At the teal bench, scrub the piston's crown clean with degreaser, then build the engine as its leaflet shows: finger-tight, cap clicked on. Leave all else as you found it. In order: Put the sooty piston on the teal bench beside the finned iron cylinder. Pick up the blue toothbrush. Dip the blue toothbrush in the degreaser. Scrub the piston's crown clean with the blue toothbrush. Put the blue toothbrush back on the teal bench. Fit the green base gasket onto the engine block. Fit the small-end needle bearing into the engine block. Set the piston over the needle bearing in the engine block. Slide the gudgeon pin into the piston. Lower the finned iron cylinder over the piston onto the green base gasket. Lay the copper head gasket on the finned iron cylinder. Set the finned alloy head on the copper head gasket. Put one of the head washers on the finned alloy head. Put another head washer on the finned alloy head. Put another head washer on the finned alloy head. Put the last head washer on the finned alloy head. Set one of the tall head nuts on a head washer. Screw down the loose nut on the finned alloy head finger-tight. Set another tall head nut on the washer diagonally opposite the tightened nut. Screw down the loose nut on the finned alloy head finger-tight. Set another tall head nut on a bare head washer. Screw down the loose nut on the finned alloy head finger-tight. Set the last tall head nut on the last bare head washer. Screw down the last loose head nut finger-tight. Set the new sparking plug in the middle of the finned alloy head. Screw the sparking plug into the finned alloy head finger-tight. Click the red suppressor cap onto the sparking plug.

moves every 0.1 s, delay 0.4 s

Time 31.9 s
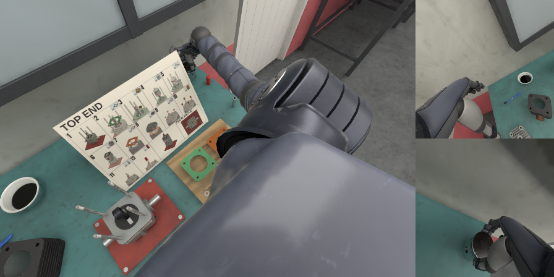C561 R477654432500600500451500587055t515510625i524580625m506581625r490540561l479540555e533606344 L364552208495600506577508436096t515512623i521394624m504394625r487393622l472396602e407557133 E444561

R506472503500498501500 L508512499510516509500
R512474491500496503500t503530495r499501499l500501499 L506508500507511506500
R519477477500493505500 L503504500504506503500
R526479465500490506500
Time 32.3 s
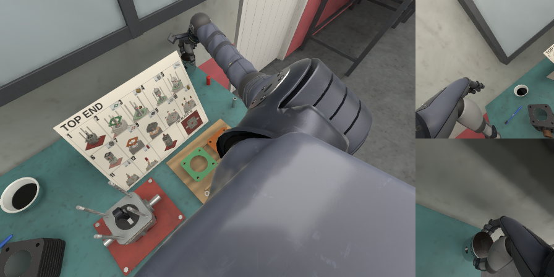C561 R477645437500600500451500587055t515510624i524580625m506581625r490540558l479540552e531602348 L367558209484595527554532422096t515512623i521394624m504394625r487393622l472396602e410584142 E444561

R530481456499489506500r500502499
R531481453498488507500e544510470
R531482452498488507500
R531482451499487507500
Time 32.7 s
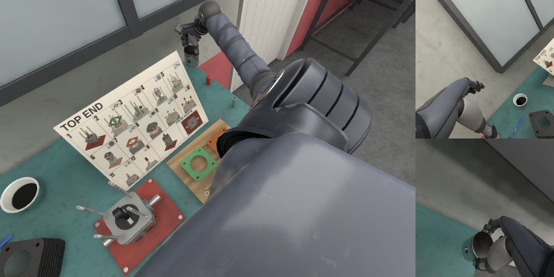C561 R482634431495600500445497583055t516510624i524580625m506581625r490541557l478542551e540601347 L369561210481590538540543419096t515512623i521394624m504394625r487393622l472396602e415597149 E444561

R529481451499487507500
R523480452499487507500
R512478452499486506500
R500475452499486506500
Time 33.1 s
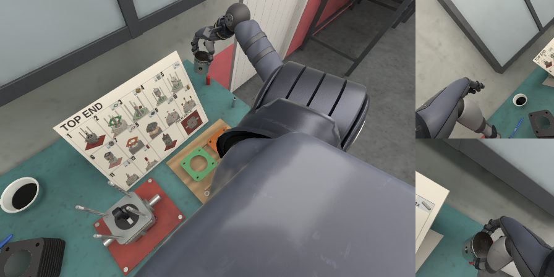C561 R495626411485599498432492573055t516510624i524580625m506581625r490543556l478542551e558605334 L369561210481590538540543419096t515512623i521394624m504394625r487393622l472396602e415597149 E444561

R489473452500485506500
R483471452501484506500
R480470452501484505500
R479471453501485505500
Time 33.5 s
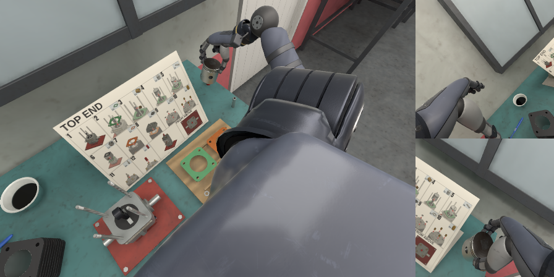C561 R502617390477597494420484558055t516510625i524580625m506581625r490543556l478542551e569608321 L369561210481590538540543419096t515512623i521394624m504394625r487393622l472396602e415597149 E444561

R479471454501485506500
R476471456501484506500
R469473462502483506500e488500517
R461476471503483506500e482497528
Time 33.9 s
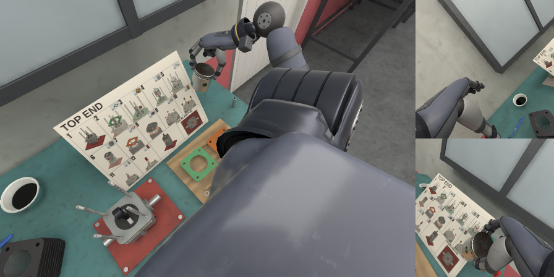C561 R495605370471595491411477538055t516510625i524580625m506581625r490543556l478542551e572609316 L369561210481591538540543419096t515512623i521394624m504394625r487393622l472396602e415597149 E444561

R453478480504483505500e478491538
R448480486504483505500e474486545
R445480490505483505500e468483546
R444481490505483505500e461482544
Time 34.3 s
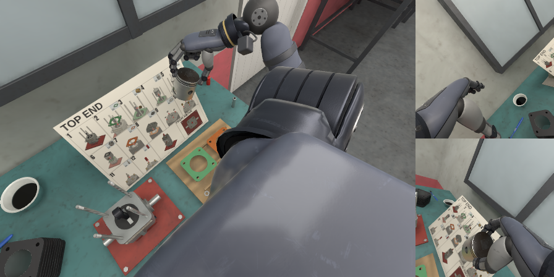C561 R483593353466593487406468516055t516510625i524580625m506581625r490543556l478542551e569609320 L369561210481590538540543419096t515512623i521394624m504394625r487393622l472396602e415597149 E444561

R443480490505483505500e454483539 L500500500
R445482491505484505500e449487530
R451483492504486505500
R460486493503489505500
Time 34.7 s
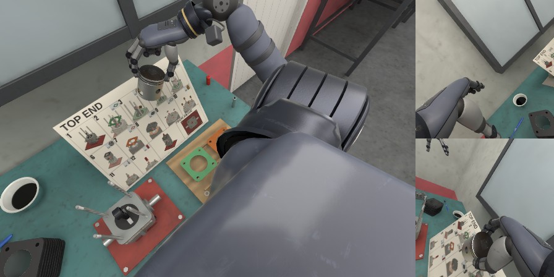C561 R461585346465592485408463489055t516510625i524580625m506580625r490543556l478542551e558603337 L369561210481591538540543419096t515512623i521394624m504394625r487393622l472396602e415597149 E444561

R473489495502492504500
R484493497501495502500
hold
hold
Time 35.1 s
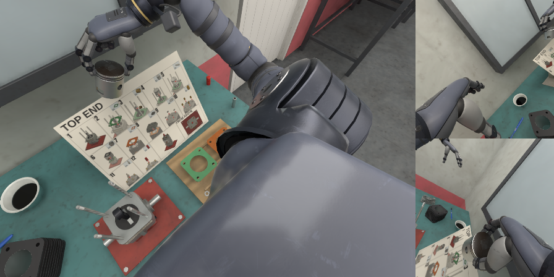C561 R439578343463591482415460466055t516510625i524580625m506580625r490543556l478542551e538596351 L369561210481591538540542419096t515512623i521394624m504394625r487393622l472396602e415597149 E444561

hold
R500499500
B500500499
B500500494
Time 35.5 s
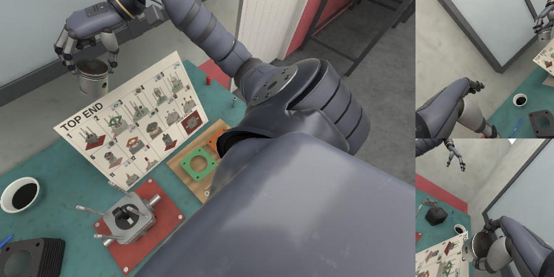C561 R433576341463591481418458460055t516510625i524580625m506580625r490543556l478542551e528595353 L369561210481591538540543419096t515512623i521394624m504394625r487393622l472396602e415597149 E444561

B500500486
B500500477
B500500469
R501499501 B500500461
L500500501 B500500454
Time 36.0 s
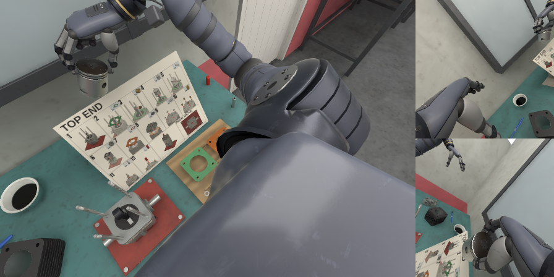C561 R433576341462591481418458461055t516510625i524580625m506580625r490543556l478542551e528595353 L369561210481590538540543419096t515512623i521394624m504394625r487393622l472396602e415597149 E444561

B500500448
R501500501 B500500441
R502500501 L501499501 B500500435
B500500430
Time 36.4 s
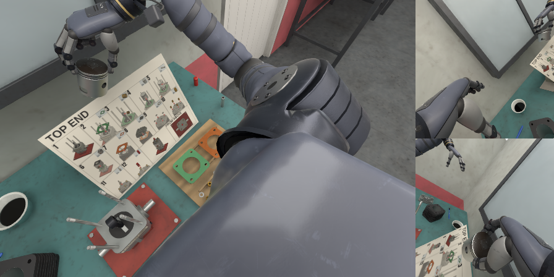C561 R433576341462591481418458461055t516510625i524580625m506580625r490543556l478542551e528595353 L369561210481590538540543419096t515512623i521394624m504394625r487393622l472396602e415597149 E444561

B500500426
B500500422
L500500500 B500500420
B500500418
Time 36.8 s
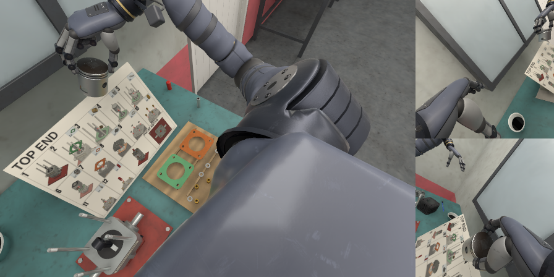C561 R434576342462591481418458461055t516510625i524580625m506580625r490543556l478542551e529595353 L369561210481590538540543419096t515512623i521394624m504394625r487393622l472396602e415597149 E444561

B500500416
B500500415
R501499500501501500500 B500500416
B500500417
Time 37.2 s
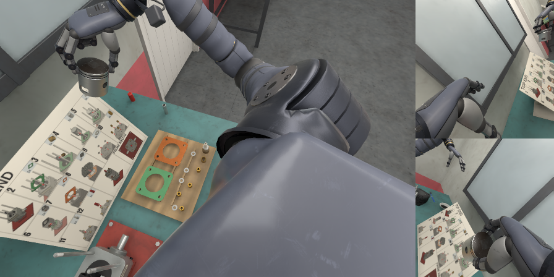C561 R434576342462591481418458461055t516510625i524580625m506580625r490543556l478542551e529595353 L369561210481591538540543419096t515512623i521394624m504394625r487393622l472396602e415597149 E444561

B500500419
B500500422
B500500426
R500499499 B500500431
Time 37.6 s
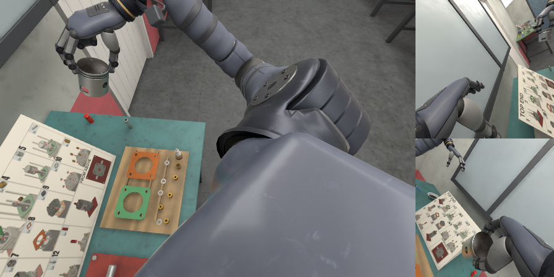C561 R434576342462591482418458461055t516510625i524580625m506580625r490543556l478542551e529595353 L369561210481591538540542419096t515512623i521394624m504394625r487393622l472396602e415597149 E444561

B500500436
B500500442
B500500448
L501500499 B500500455
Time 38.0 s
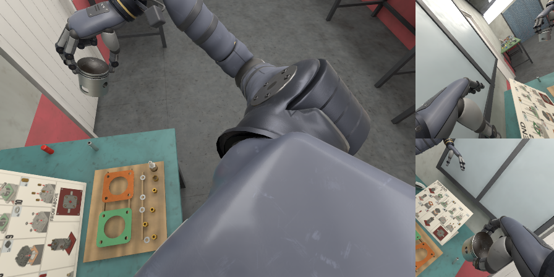C561 R434576342462591482418458461055t516510625i524580625m506580625r490543556l478542551e529595353 L369561210481591538540542419096t515512623i521394624m504394625r487393622l472396602e415597149 E444561

R500499499 B500500462
L500500498 B500500470
R499499499500499500500 B500500478
B500500486
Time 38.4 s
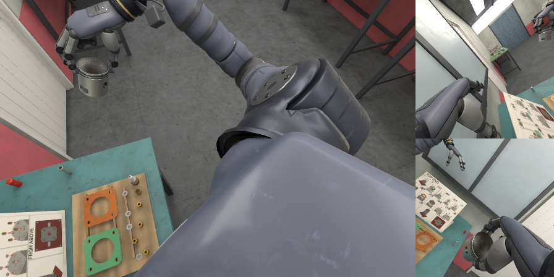C561 R434576342462591482418458461055t516510625i524580625m506580625r490543556l478542551e529595353 L369561210481591538540542419096t515512623i521394624m504394625r487393622l472396602e415597149 E444561

R499499499 L500500498
B496500499
B488500501
L502499499 B479500501
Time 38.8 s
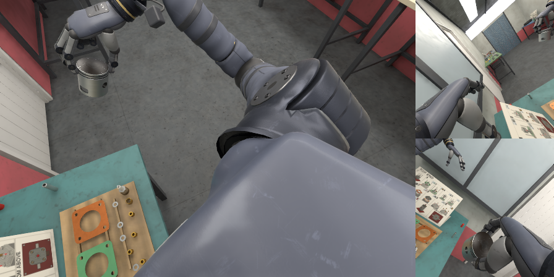C561 R433576342462591482418458461055t516510625i524580625m506580625r490543556l478542551e528595353 L369561210481591538540542419096t515512623i521394624m504394625r487393622l472396602e415597149 E444561

R504498498500500501500 B471500501
B463500500
B456500500
R501498499 B449500500
